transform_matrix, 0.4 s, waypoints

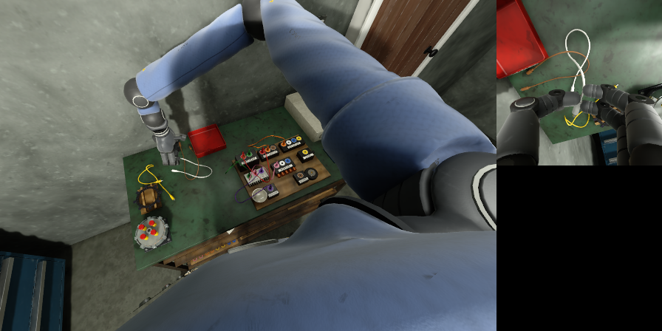R 722 79 1000, 2 1 -100, -92 40 -1, 0, tips 0 -10 159, 15 14 159, -15 13 161. Base. Head -24 58. Camera 122 -31 1744, 48 -21 -85, -40 -92 0
matrix: -0.401 -0.916 0.020 0.722 -0.916 0.401 0.010 0.079 -0.018 -0.014 -1.000 1.000; gripper: 0.000; thumb: 0.000 -0.010 0.159; index: 0.015 0.014 0.159; middle: -0.015 0.013 0.161
base: 0.000 0.000 0.000
head: -0.411 1.012

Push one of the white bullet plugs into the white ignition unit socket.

matrix: -0.401 -0.916 0.005 0.662 -0.916 0.401 0.007 0.074 -0.008 -0.001 -1.000 1.153; thumb: 0.000 -0.006 0.156; middle: -0.015 0.008 0.158
